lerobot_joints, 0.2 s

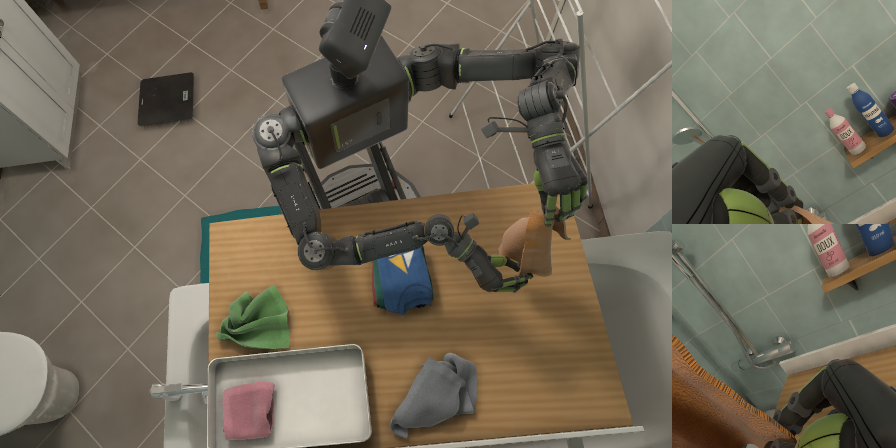R joints 76 7 -75 84 15 -53 138, 620 168 1047, 37 86 -35, 92 -39 1, 0, tips 16 37 125, 22 51 126, 8 50 126, -13 47 122, -28 49 109. L joints 113 49 -71 96 69 -66 37, 578 194 1273, 54 -14 -83, -80 22 -56, 0, tips 17 -42 124, 22 -52 126, 3 -45 125, -13 -47 122, -27 -49 109. Torso joints 359. Base. Camera 805 -252 2248, -38 6 -92, 41 90 -11
{"right_j1.pos": 76.2, "right_j2.pos": 6.7, "right_j3.pos": -74.7, "right_j4.pos": 84.2, "right_j5.pos": 14.9, "right_j6.pos": -53.0, "right_j7.pos": 138.4, "right_grip.pos": 0, "right_thumb_x.pos": 16.1, "right_thumb_y.pos": 36.7, "right_thumb_z.pos": 124.7, "right_index_x.pos": 21.6, "right_index_y.pos": 51.3, "right_index_z.pos": 125.9, "right_middle_x.pos": 7.7, "right_middle_y.pos": 49.6, "right_middle_z.pos": 126.1, "right_ring_x.pos": -12.8, "right_ring_y.pos": 46.6, "right_ring_z.pos": 121.9, "right_little_x.pos": -27.8, "right_little_y.pos": 48.8, "right_little_z.pos": 109.2, "left_j1.pos": 113.4, "left_j2.pos": 49.2, "left_j3.pos": -71.3, "left_j4.pos": 96.4, "left_j5.pos": 68.5, "left_j6.pos": -65.5, "left_j7.pos": 37.5, "left_grip.pos": 0, "left_thumb_x.pos": 17.4, "left_thumb_y.pos": -42.5, "left_thumb_z.pos": 123.8, "left_index_x.pos": 22.3, "left_index_y.pos": -52.3, "left_index_z.pos": 126.3, "left_middle_x.pos": 2.9, "left_middle_y.pos": -45.5, "left_middle_z.pos": 125.1, "left_ring_x.pos": -12.7, "left_ring_y.pos": -46.9, "left_ring_z.pos": 121.9, "left_little_x.pos": -27.2, "left_little_y.pos": -49.3, "left_little_z.pos": 109.4, "t1.pos": 359.3, "forward.pos": 0.0, "left.pos": 0.0, "turn_left.pos": 0.0}

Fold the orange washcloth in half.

{"right_j1.pos": 77.7, "right_j2.pos": 8.5, "right_j3.pos": -75.8, "right_j4.pos": 86.7, "right_j5.pos": 17.0, "right_j6.pos": -55.2, "right_j7.pos": 136.5, "right_grip.pos": 0, "right_thumb_x.pos": 20.5, "right_thumb_y.pos": 76.1, "right_thumb_z.pos": 102.9, "right_index_x.pos": 18.5, "right_index_y.pos": 28.7, "right_index_z.pos": 114.9, "right_middle_x.pos": 4.7, "right_middle_y.pos": 37.1, "right_middle_z.pos": 119.4, "right_ring_x.pos": -12.8, "right_ring_y.pos": 46.5, "right_ring_z.pos": 121.9, "right_little_x.pos": -27.7, "right_little_y.pos": 48.7, "right_little_z.pos": 109.2, "left_j1.pos": 112.7, "left_j2.pos": 50.0, "left_j3.pos": -70.7, "left_j4.pos": 95.6, "left_j5.pos": 71.2, "left_j6.pos": -64.6, "left_j7.pos": 35.1, "left_grip.pos": 0, "left_thumb_x.pos": 20.7, "left_thumb_y.pos": -78.5, "left_thumb_z.pos": 102.3, "left_index_x.pos": 17.9, "left_index_y.pos": -26.5, "left_index_z.pos": 113.0, "left_middle_x.pos": 5.5, "left_middle_y.pos": -36.0, "left_middle_z.pos": 119.4, "left_ring_x.pos": -12.7, "left_ring_y.pos": -46.9, "left_ring_z.pos": 122.0, "left_little_x.pos": -27.1, "left_little_y.pos": -49.3, "left_little_z.pos": 109.4, "t1.pos": 359.3, "forward.pos": 0.0, "left.pos": 0.0, "turn_left.pos": 0.0}
